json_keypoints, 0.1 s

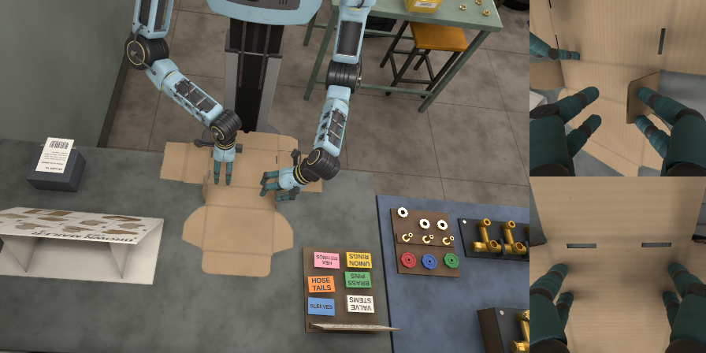R 378 -64 15, 0 0 -100, -100 0 0, 108, tips 19 -62 132, 19 62 131, -19 62 131, -19 -62 131. L 486 88 75, 0 -49 -87, 0 87 -49, 40, tips 19 28 131, 19 -28 131, -19 -27 131, -19 29 131. Base. Camera 946 -26 1062, -45 8 -89, -5 99 12
{"right": {"points": [378.2, -64.2, 135.2, 442.3, -64.1, 15.2, 314.0, -64.4, 15.2], "thumb": [18.6, -62.2, 131.6], "index": [18.6, 62.3, 131.4], "middle": [-18.6, 62.2, 131.4], "ring": [-18.6, -62.0, 131.1]}, "left": {"points": [485.9, 147.0, 179.0, 485.4, 113.8, 59.8, 485.7, 61.5, 89.6], "thumb": [18.5, 28.2, 131.2], "index": [18.6, -28.1, 131.2], "middle": [-18.6, -27.4, 131.3], "ring": [-18.6, 28.8, 131.2]}, "base": [0.0, 0.0, 0.000]}

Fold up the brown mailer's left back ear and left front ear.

{"right": {"points": [378.5, -64.9, 131.1, 440.2, -64.6, 10.8, 315.7, -65.0, 11.3], "thumb": [18.6, -60.0, 132.2], "index": [18.6, 58.3, 132.6], "middle": [-18.6, 58.2, 132.7], "ring": [-18.6, -57.0, 132.6]}, "left": {"points": [486.4, 99.1, 169.1, 486.6, 82.0, 46.7, 486.7, 27.0, 68.7], "thumb": [18.5, 27.0, 130.6], "index": [18.6, -28.4, 131.3], "middle": [-18.6, -27.8, 131.4], "ring": [-18.6, 27.2, 130.5]}, "base": [0.0, 0.1, 0.000]}
